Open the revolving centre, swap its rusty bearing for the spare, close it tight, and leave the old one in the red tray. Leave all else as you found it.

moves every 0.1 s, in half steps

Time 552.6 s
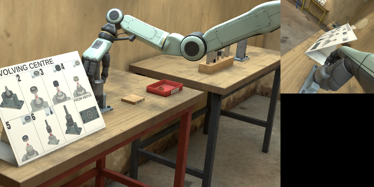C518 R468633690500600500444500417053t520519649i530592650m508591650r487548580e560591685

R500498502500456500500t499499500i500494500m500494500
R500498500500466500500i500494499m500499499
R502498500500480500500t500504499i500497499m500497498
Rt501515498i500494499m500494498r500501497
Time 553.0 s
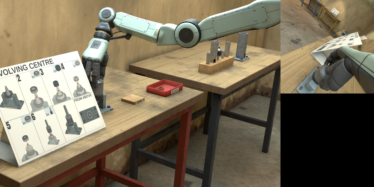C518 R468633690499600500463500407051t520518649i531588650m508589650r487548580e554579687

Rt502524496i499491498m500490497r500500496
Rt502525495i499489498m500489497
Ri499487498m500487497r500500497
R500498500500512498500r500500497
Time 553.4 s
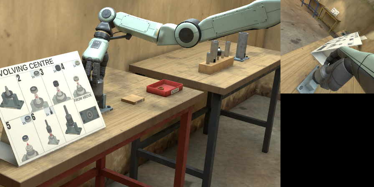C518 R468633690499600500463500407048t520521649i531588650m508589650r487548575e554579687

R500498500500526498500r500500497
R502498500500538500500r500501497
R502500500500546502500r500501497
R502500500500550500500
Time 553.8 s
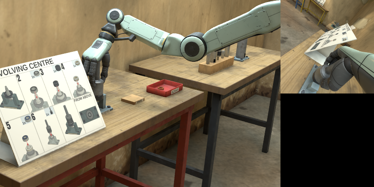C518 R468633690499600500436499423048t519521649i531588650m509589650r487550571e560591685

R502498500502552500500t503524495i498488497r500501497
R500500500502562500500
R500500500500572500500
R502500500500576500500r500501498
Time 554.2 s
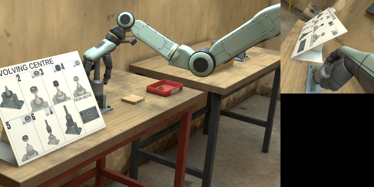C518 R468633690500600500410500457048t520521649i531588650m508589650r486550569e569604679

R502500500502576500500
R502500500502574500500
R502500500500574500500
R502500500501574498500
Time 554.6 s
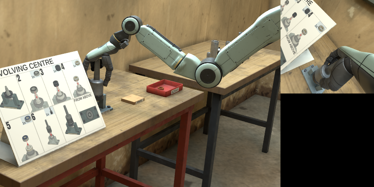C518 R468633690499600499402500520048t520522649i531589650m508589650r486551567e574612670

R501500498501574498500
R501500498502576500500
R501500498501578498500
R501500498501578498500t502514498i499492499m499492498
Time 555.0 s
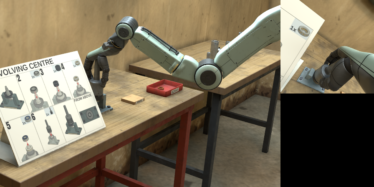C518 R468633690500600499429500571048t520522649i531589650m508589650r486551567e571611662

R501500498501580498500t500502500i500499500m500499500
R501500498501580498500t500499500i500501500m500501500
R501500498501564498500
R500500498501542498500t500499500i500501500m500501500
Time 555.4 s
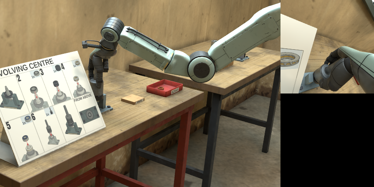C518 R468633690499600500471500596052t520520649i531590650m508591650r486551567e563603657

R500498498500512498500
R502498500500482498500t500496500i500504500m500503500
R502500500500452498500t500495500i499507500m500507500r500498505
R500500498500430500500t499496500m500506500r500499506
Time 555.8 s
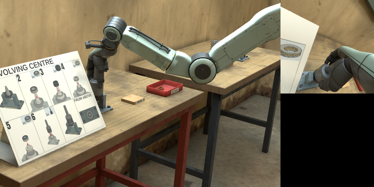C518 R468633690501600500461501592059t520517649i531594650m508594650r487551568e564604658

R500500500500422500500t499499500i500503500r500500508
R500500502500422500500m500500499r500499507
R500502500500422502500i500499500r500499506
R502502500499422502500r500498504
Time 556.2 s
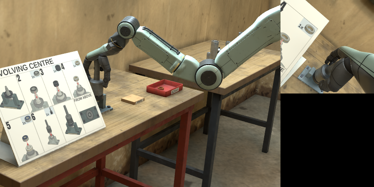C518 R468633690501600501416500555063t519515649i531597650m508597650r487549578e572611664

R502500501498424500500
R500500502498426500500r500500501
R500500500498424500500
R500500500498424500500
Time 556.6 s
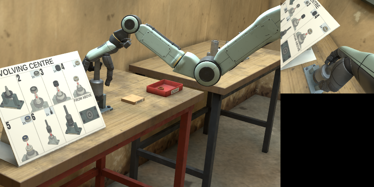C518 R468633690501600501400501500062t519515649i531597650m508597650r487548580e573610672

R500500500498424500500
R500500502498424500500
R499500502498424500500t500501500i500499500
R500498500498430500500t500504500i500496500m500496500
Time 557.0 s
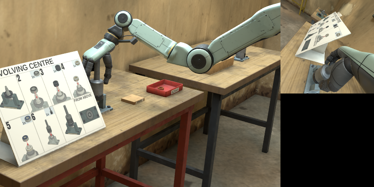C518 R468633690500600501420500440062t519516649i531596650m508597650r487549580e567601680

R500498500498440500500t500505500i500495500m500495500
R500498500498444499500t500505500i500495500
R500498500500448498500t500504500i500494500m500495500
R500498502500456500500t500499500i500494500m500496501
